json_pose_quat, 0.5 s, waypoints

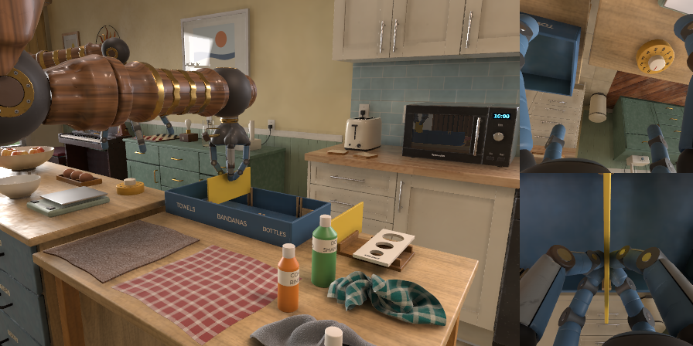R 843 80 143, 0 0 -100, 70 71 0, 5, tips 0 -13 177, 12 1 177, 1 12 177, -11 -2 177. L 680 350 269, 25 7 -97, -84 50 -18, 195, tips 0 110 179, 110 0 179, 0 -110 179, -110 0 179. Base. Camera -69 -758 437, 77 60 -23, 62 -79 0
{"right": {"position": [0.843, 0.080, 0.143], "rotation": [0.000, -0.379, -0.926, 0.001], "gripper": 0.005, "thumb": [0.000, -0.013, 0.177], "index": [0.012, 0.001, 0.177], "middle": [0.001, 0.012, 0.177], "ring": [-0.011, -0.002, 0.177]}, "left": {"position": [0.680, 0.350, 0.269], "rotation": [0.126, -0.497, 0.858, -0.034], "gripper": 0.195, "thumb": [0.000, 0.110, 0.179], "index": [0.110, 0.000, 0.179], "middle": [0.000, -0.110, 0.179], "ring": [-0.110, 0.000, 0.179]}, "base": [0.000, 0.000, 0.000]}

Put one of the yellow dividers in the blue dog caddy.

{"right": {"position": [0.843, 0.080, 0.111], "rotation": [0.000, -0.379, -0.926, 0.000], "gripper": 0.000, "thumb": [0.003, 0.010, 0.161], "index": [-0.021, -0.017, 0.150], "middle": [-0.010, -0.021, 0.151], "ring": [0.019, 0.017, 0.152]}}
